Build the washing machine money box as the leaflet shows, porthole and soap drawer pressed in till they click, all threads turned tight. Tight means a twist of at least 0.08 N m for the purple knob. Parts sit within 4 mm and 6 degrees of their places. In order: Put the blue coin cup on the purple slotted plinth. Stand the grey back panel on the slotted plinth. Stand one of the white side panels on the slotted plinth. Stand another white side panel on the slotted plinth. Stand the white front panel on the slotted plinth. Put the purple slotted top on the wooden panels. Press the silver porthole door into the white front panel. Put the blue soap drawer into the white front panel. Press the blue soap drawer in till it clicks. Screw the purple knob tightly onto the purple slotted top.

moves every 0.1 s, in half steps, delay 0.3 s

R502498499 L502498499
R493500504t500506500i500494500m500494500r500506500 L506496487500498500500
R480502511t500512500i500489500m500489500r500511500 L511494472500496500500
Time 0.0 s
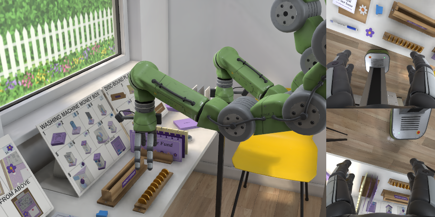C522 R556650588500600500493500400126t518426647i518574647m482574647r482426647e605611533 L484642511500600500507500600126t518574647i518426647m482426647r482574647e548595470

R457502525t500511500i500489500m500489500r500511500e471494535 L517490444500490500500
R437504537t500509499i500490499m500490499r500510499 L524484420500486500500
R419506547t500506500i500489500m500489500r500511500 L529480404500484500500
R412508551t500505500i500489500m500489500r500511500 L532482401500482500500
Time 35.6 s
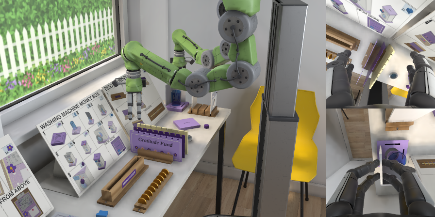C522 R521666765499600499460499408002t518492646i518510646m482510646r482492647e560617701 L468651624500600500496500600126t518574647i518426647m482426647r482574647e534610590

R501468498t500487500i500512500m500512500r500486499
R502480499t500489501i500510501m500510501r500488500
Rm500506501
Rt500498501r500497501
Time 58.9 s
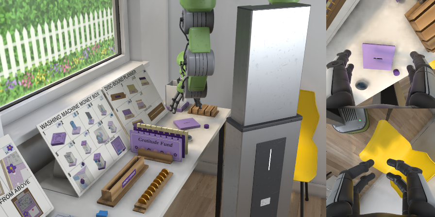C522 R651651737500600499475500597027t518479647i518522646m482521647r482479647e628608666 L527684696499600500593501537126t518574647i518426647m482426647r482574647e531627618

hold
hold
hold
L499510498t500495500i500505500m500505500r500495500
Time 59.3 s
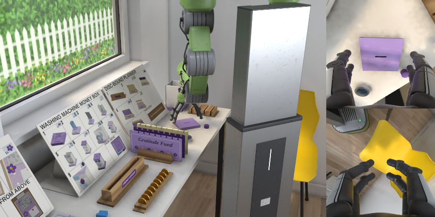C522 R651651737500600499475500597027t518479647i518522646m482521647r482479647e628608667 L527691692500600500594500533126t518574647i518426647m482426647r482574647e531628614

L501520498499500502500
L501526498t500495500i500505500m500505500r500495500
L500526500t500497500i500504500m500504500r500496500
L501522498t500497500i500505500m500505500r500495500
L501514498t500497500i500504500m500504500r500496500
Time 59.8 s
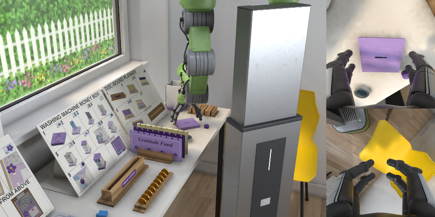C522 R651651737500600499475500597027t518479647i518522646m482521647r482479647e628608667 L527693691500600500594500533124t518570647i518430647m482430647r482570647e531629614

L501506498t500497500i500504500m500504500r500496500
Lt500497500i500504500m500504500r500496500
Lt500497500i500504500m500504500r500496500
Lt500497500i500504500m500504500r500501500
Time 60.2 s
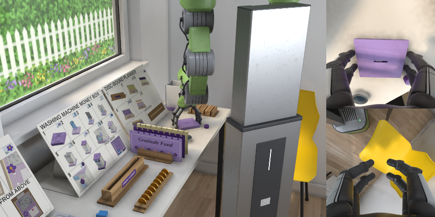C522 R651651737500600499475500597027t518479647i518522646m482521647r482479647e628608667 L527698692499600500594501533114t518566647i518436647m482436647r482564647e531630615

Lt500497500i500499500m500499500
Lt500493501i500511501m500511501r500487501
Lt500477502i500535500m500535500r500463500
Lt500463499i500557492m500556492r500444493
Rt500497500i500503500m500503500r500497500 L499496498t500459497i500561489m500561489r500440490
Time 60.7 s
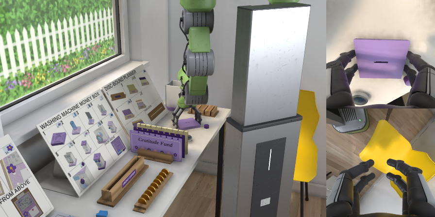C522 R651651737500600499475500597027t518479647i518522646m482521647r482479647e628608667 L527698692499600500594501533107t518562647i518439647m482439647r482563647e531630615

Rt500492500i500508500m500508500r500491500 L499484498502498501500
Rt500486500i500513500m500513500r500486500 L499466502502494501500r500440490
Rt500484500i500517500m500517500r500483500 L500444513504488501500
Rt500485500i500515500m500516500r500485500 L498426529505480504500
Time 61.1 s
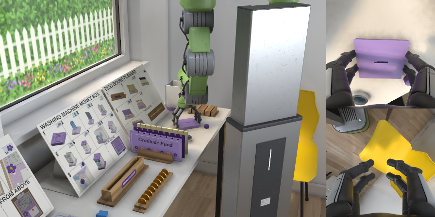C522 R651651737500600499475500597030t518477647i518523646m482523647r482477647e628608667 L527697692499600500594501534102t518560647i518442647m482441647r482560647e531630614

L497416545505476504500
Ri500505500 L496412561506474502500
L493414571504474501500
L491416577504474501500
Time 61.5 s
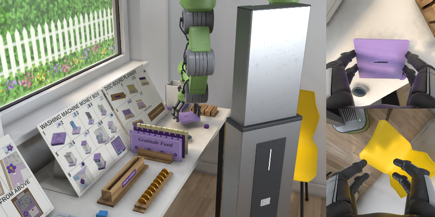C522 R651651737500600499475500597062t518460647i518539647m482539647r482461647e628608667 L527687695498600503591501541102t518560647i518441647m482441647r482560647e531628616

L488422580502472501500
L487430586502468499500
L483444591501464498500
L481458597499464498500
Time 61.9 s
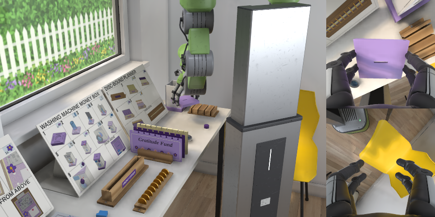C522 R651651737500600500475500597071t518456647i518543647m482544647r482457647e628608666 L525668711496600506581500559102t518560647i518441647m482441647r482560647e530621635

L478476602499464496500
L475490605499462496500
L474502599497466495500
L476508585497472497500
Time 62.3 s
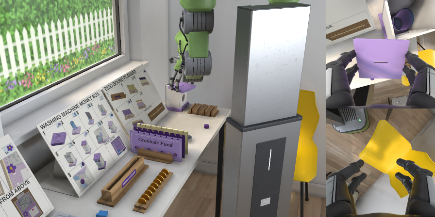C522 R651651737500600500475500597071t518456647i518543647m482544647r482457647e628608666 L522658728496600504566500575102t518560647i518441647m482441647r482560647e529615651

L482508561499480498500
L488506538501486498500
L493504517
hold
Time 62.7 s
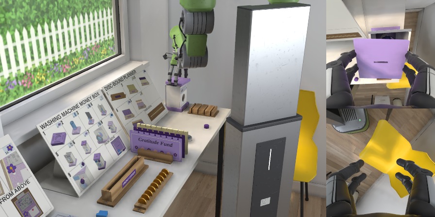C522 R651651737500600500475500597071t518456647i518543647m482544647r482457647e628608666 L517658750499600499544502590102t518560647i518441647m482441647r482560647e525604675

L499500496
hold
hold
hold
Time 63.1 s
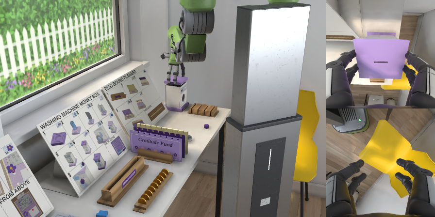C522 R651651737500600500475500597071t518456647i518543647m482544647r482457647e628608666 L516659754499600499540501592102t518560647i518441647m482441647r482560647e524602678

L499504498502500501500
L499508498
L499510496502500501500
L499508496
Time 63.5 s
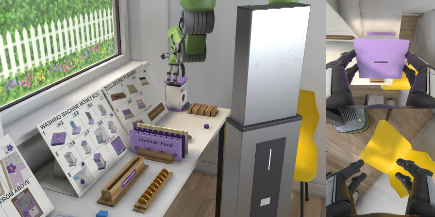C522 R651651737500600499475501597071t518456647i518543647m482544647r482457647e628608666 L516659754499600500540501592102t518560647i518441647m482441647r482560647e525603677

L499510496
L499510498
L498510499
L499512498
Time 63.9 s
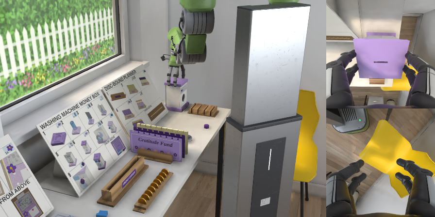C522 R651651737500600500475500597071t518456647i518543647m482544647r482457647e628608666 L516662754499600500540500592102t518560647i518441647m482441647r482560647e525604677

hold
L499504496
hold
hold
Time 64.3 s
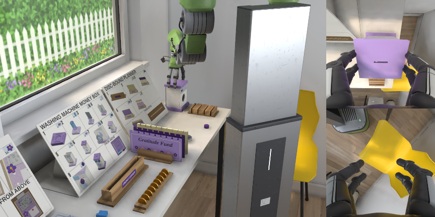C522 R651651737500600499475500597071t518456647i518543647m482544647r482457647e628608666 L516664754499600500540500592102t518560647i518441647m482441647r482560647e525605677

L499500498500496500500
L499500498500494500500
L499500498500490500500
L499500496500486500500
L499500498500484500500
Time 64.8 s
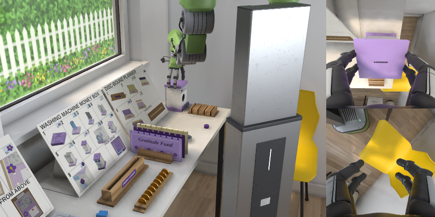C522 R651651737500600499475500597071t518456647i518543647m482544647r482457647e628608666 L516664754499600500539500592102t518560647i518441647m482441647r482560647e525605677

L499502498500482500500
L499502498500480500500
L499500496500480500500
L499500496500480500500
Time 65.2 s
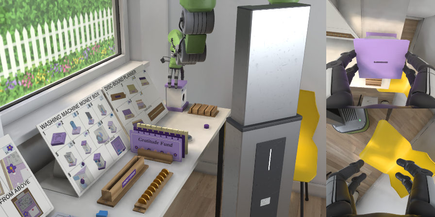C522 R651651737500600500475500597071t518456647i518543647m482544647r482457647e628608666 L516664754499600500531500595102t518560647i518441647m482441647r482560647e525605677

L499500498500482500500
L499500498500486500500
L497500497500488500500
hold
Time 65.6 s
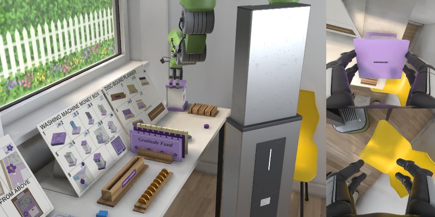C522 R651651737500600499475500597071t518456647i518543647m482544647r482457647e628608666 L516664754499600500517500599102t518560647i518441647m482441647r482560647e525605677

hold
L499500498500500500500
L499500496500502500500
L499500496500502500500
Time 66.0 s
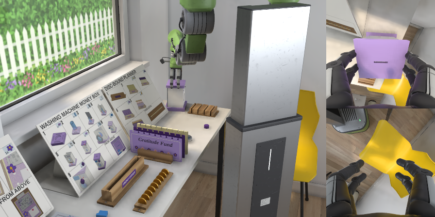C522 R651651737500600499475500597071t518456647i518543647m482544647r482457647e628608666 L516664754499600500513500599102t518560647i518442647m482441647r482560647e525605677

hold
hold
L499500498t500479501i500532500m500532500r500468500
Lt499500500i500500501m500500501r500500501
L499498498t500501500i500499500m500499500r500501500
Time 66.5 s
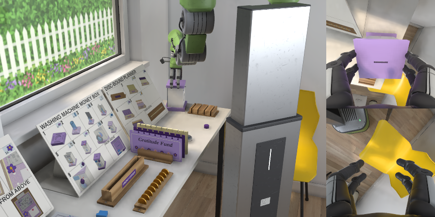C522 R651651737500600499475500597071t518456647i518543647m482544647r482457647e628608666 L516664754499600500514500599102t518560647i518441647m482441647r482560647e525605677

Lt500501500i500499500m500499500r500501500
Lt500501500i500499500m500499500r500501500
L499496498t500502500i500498500m500498500r500502500
L499486498t500509500i500491500m500492500r500509500
L499474498m500492500
L499468496t500505500i500495500r500504500
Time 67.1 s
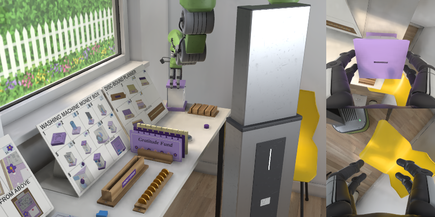C522 R651651737500600499475500597071t518456647i518543647m482544647r482457647e628608666 L516664754499600500514500599110t518563647i518438647m482438647r482563647e525605677

L499470496t500500499
L499482498t500499500
hold
hold
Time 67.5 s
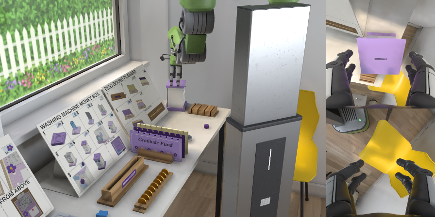C522 R651651737500600499475500597071t518456647i518543647m482544647r482457647e628608666 L516659754498600500514500599125t518571647i518430647m482430647r482571647e525604677

hold
L499494496500484500500t500497500i500502500m500502500r500498500
L499488496502466501500t500492500i500508500m500508500r500492500
L499480498502446501500t500489500i500511500m500511500r500489500
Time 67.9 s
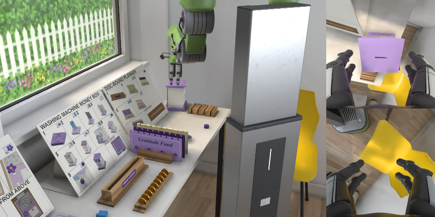C522 R651651737500600499475500597071t518456647i518543647m482544647r482457647e628608666 L516658754498600500514500599125t518571647i518430647m482430647r482570647e525603677

L499476498501430498500t500490500i500510500m500511500r500489500
L499472498501420498500t500493500i500510500m500511500r500489500
L499472498500416500500t500495500i500510500m500511500r500489500
L499472498500414500500t500495500i500510500m500511500r500489500
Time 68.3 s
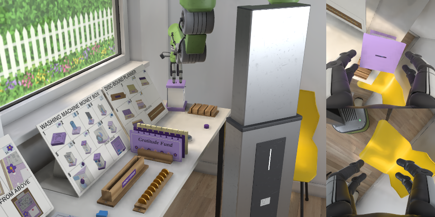C522 R651651737500600500475500597071t518456647i518543647m482544647r482457647e628608666 L516655754499600500479499598103t518559647i518441647m482441647r482559647e525603678

L499472498500414500500t500494500i500510500m500511500r500489500
L499472498501414498500t500493500i500511500m500511500r500489500
L499470498502414499500t500492500i500511500m500511500r500489500
L497472497500414500500t500492500i500511500m500511500r500489500
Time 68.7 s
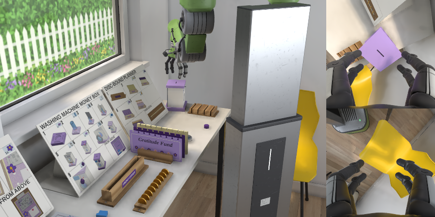C522 R651651737500600499475500597071t518456647i518543647m482544647r482457647e628608666 L516650754499600500432499574086t518553647i518451647m482452647r482548647e524602678

L499472498500414500500t500491500i500505500m500505500r500495500
L499472498500414500500t500492500i500505500m500505500r500496500
L499472498501416498500t500494500i500501500m500501500
L499470498501416498500t500492499i500516497m500516497r500484497
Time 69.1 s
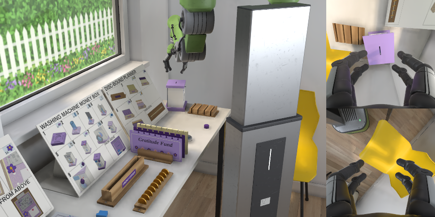C522 R651651737500600499475500597071t518456647i518543647m482544647r482457647e628608666 L515644754499600500401499513062t518542647i518464647m482466647r482534647e524601680

L499470498500414500500t500498500i500502500m500501500r500499500
L499474498500416500500t500495499i500505499m500504499r500496499
L499474498501420498500t500498500i500495501m500494501r500507501
L497476497501432498500
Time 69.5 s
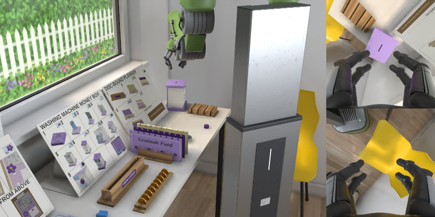C522 R651651737500600499475500597071t518456647i518543647m482544647r482457647e628608666 L515638754499600500411500454044t518534647i518473646m482474646r482525646e524600681

R497498497 L497482495500446500500
R489502497496500501500 L499488496500466500500m500498500
R475508494489500501500 L499492496500484500500
R447520490479500502500 L499496498500494500500
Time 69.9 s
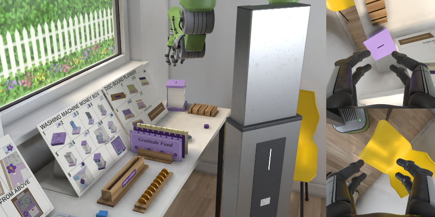C522 R651651737500600499475500597071t518456647i518543647m482544647r482457647e628608666 L515634754500600501441500419046t518532647i518469647m482469647r482531647e523599682

R421528486470498501500e490486526
R397536481468500503500e484486526
R384540477470500501500
R376542469472500502500
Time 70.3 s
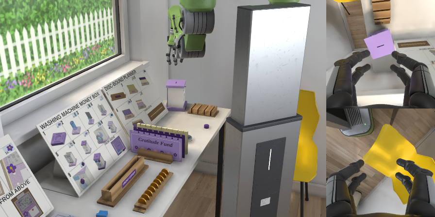C522 R642655735499599486475514596071t518456647i518543647m482544647r482457647e626605669 L515633754499600500451500413047t518532647i518469647m482468647r482532647e524598682

R377540463477502501500
R379540459481504501500
R380540455485504502500e473508506
R381540450487504502500e473516500
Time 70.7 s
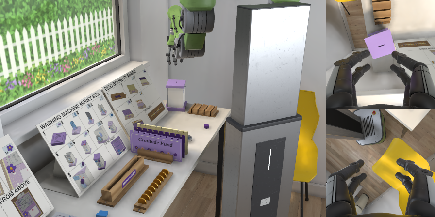C522 R620663730499595468475531592071t518456647i518543647m482544647r482457647e623603672 L515633755499600500451500413047t518532647i518469647m482468647r482532647e524598682

R385540446491504502500
R386538441494504500500
R387538437496504501500
R391538432498506501500
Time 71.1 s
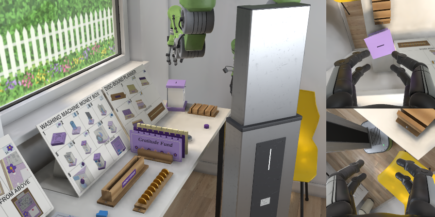C522 R596671721499591458477541588071t518456647i518543647m482544647r482457647e617603673 L515633754499600500451500413047t518532647i518469647m482468647r482532647e524598682

R394538428500508500500
R396536423504508499500e482524476
R399534419506508500500
R403532412509510498500
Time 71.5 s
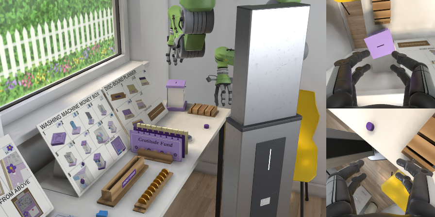C522 R571680706500589455481544588071t518456647i518543647m482544647r482457647e611606670 L515633754499600500451500413047t518532647i518469647m482468647r482532647e524598682

R404528408513512500500
R409526401517512499500
R414522399521514498500
R417516394526516497500
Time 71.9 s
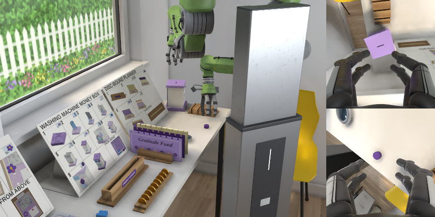C522 R553686691500591460487540591071t518456647i518543647m482544647r482457647e608610666 L515633754500600500451500413047t518532647i518469647m482468647r482532647e524599682

R422510391530516499500
R429502395534516500500
R438496402534516500500
R455492422527512500500
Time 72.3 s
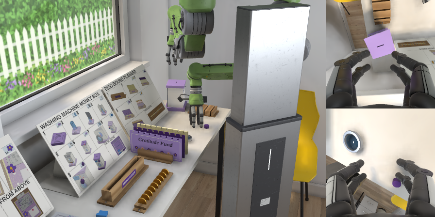C522 R536691670500597475497525597071t518456647i518543647m482544647r482457647e606611659 L515633754500600500451500413047t518532647i518469647m482468647r482532647e524598682

R469490445520508502500
R485494473510506501500
hold
R502500499500500500500
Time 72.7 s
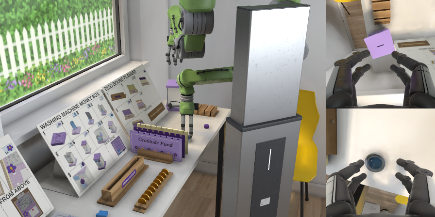C522 R524690652501600498507502600071t518456647i518543647m482544647r482457647e599610652 L515633754500600500451500413047t518532647i518469647m482468647r482532647e524598683

hold
hold
hold
L504498495
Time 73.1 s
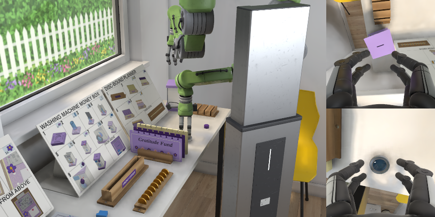C522 R523690651501600499508501600071t518456647i518543647m482544647r482457647e598610651 L515633754500600500451500413047t518532647i518469647m482468647r482532647e524599683

R502500501 L504496495
hold
hold
hold
R503508497t500505500i500495500m500495500r500505500e498492499
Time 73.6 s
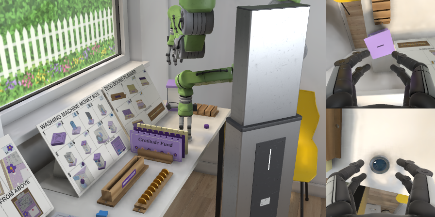C522 R523690651500600499508501600071t518456647i518543647m482544647r482457647e598610651 L515633754500600501451500413047t518532647i518469647m482468647r482532647e524599682

R504518495
R504524495t500505500i500495500m500495500r500505500
R504524495t500505500i500495500m500495500r500505500
R501516496501500502500t500505500i500495500m500495500r500505500
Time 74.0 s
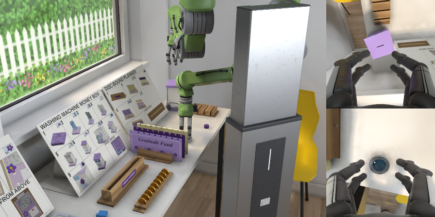C522 R524692651501600499508501600065t518459647i518540647m482541647r482460647e598609651 L515633754500600500451500413047t518532647i518469647m482468647r482532647e524598682

R501512498t500505500i500495500m500495500r500505500
Rt500505500i500495500m500495500r500505500
Rt500505500i500495500m500495500r500505500
Rt500505500i500495500m500495500r500506500
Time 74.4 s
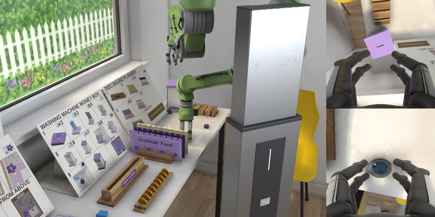C522 R524696650500600500508500600055t518465647i518536647m482536647r482464647e598610651 L515633754500600500451500413047t518532647i518469647m482468647r482532647e524598682

Rt500505500i500495500m500494500r500506500
Rt500501500i500499500m500499500r500501500
Rt500514496i500480494m500480494r500520494
Rt500527489i500462484m500461483r500538483
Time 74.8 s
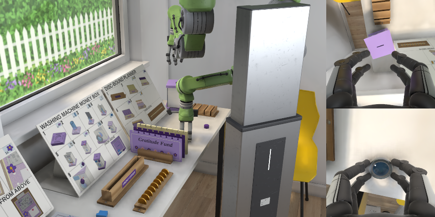C522 R524696650500600500508500600044t518470647i518531647m482531647r482470647e598611651 L515633754500600500451500413047t518532647i518469647m482468647r482532647e524598682

Rt500536482i500451473m500450472r500549472
R501498498t500535483i500452474m500452474r500548473
R501486498t500533484r500547474
R502472501501502502500t500533485r500547475
R504464507507506511500m500451474
R507464517515510521500
